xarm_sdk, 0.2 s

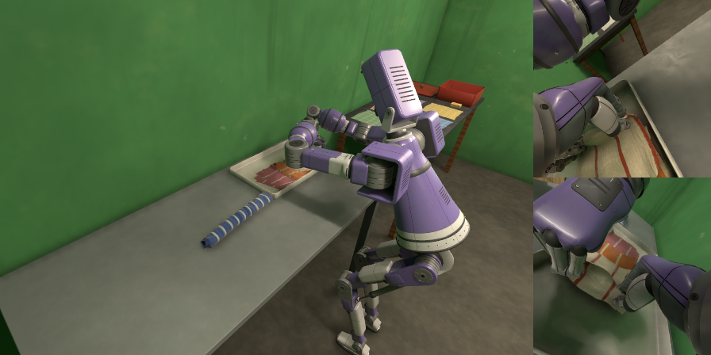R 600 -126 883, 0 10 -100, 2 100 10, 2, tips 17 34 125, 20 53 126, 2 49 126, -13 47 122. L 481 -125 884, 0 9 -100, 2 100 9, 0, tips 15 -33 124, 21 -47 125, 2 -47 125, -13 -47 122. Base. Camera -194 1142 1702, 51 -65 -56, -77 -64 5
right.set_servo_cartesian([600.3, -125.5, 883.1, 174.5, 0.0, 178.8])
right.set_gripper_position(19)
right.move_thumb(16.7, 33.8, 124.6)
right.move_index(20.2, 52.7, 126.3)
right.move_middle(1.7, 49.1, 126.0)
right.move_ring(-12.9, 47.4, 122.0)
left.set_servo_cartesian([481.3, -125.1, 883.5, 174.6, 0.2, 178.9])
left.set_gripper_position(0)
left.move_thumb(14.8, -33.1, 123.6)
left.move_index(20.9, -47.3, 124.6)
left.move_middle(2.3, -46.7, 125.2)
left.move_ring(-12.7, -46.6, 121.9)
base.move(0.0, 0.0, 0.0)

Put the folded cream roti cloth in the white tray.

right.set_servo_cartesian([600.4, -126.1, 882.9, 174.8, 0.2, 178.8])
right.set_gripper_position(0)
right.move_thumb(19.5, 67.9, 109.3)
right.move_index(19.3, 31.3, 115.9)
right.move_middle(5.3, 37.8, 119.4)
right.move_ring(-12.8, 47.7, 121.6)
left.set_servo_cartesian([481.7, -126.1, 883.2, 175.1, -0.2, 178.9])
left.move_thumb(18.7, -64.4, 109.9)
left.move_index(18.1, -29.1, 115.5)
left.move_middle(4.8, -38.2, 120.0)
left.move_ring(-12.7, -47.6, 121.6)
base.move(-0.2, 0.0, 0.0)
